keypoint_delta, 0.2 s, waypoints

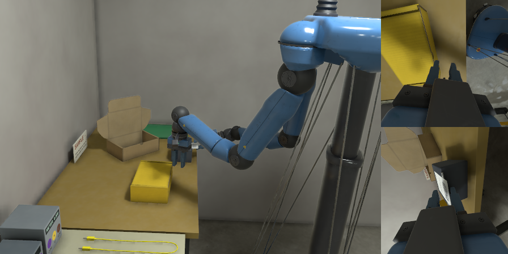R 66 714 1689, -94 34 3, 34 94 -1, 30. L -22 660 1339, 0 100 0, 93 0 -36, 28. Base. Camera 798, 1 34 94, 100 -4 0

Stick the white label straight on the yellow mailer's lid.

R500499500510529500490473501 L500500500 B500500500
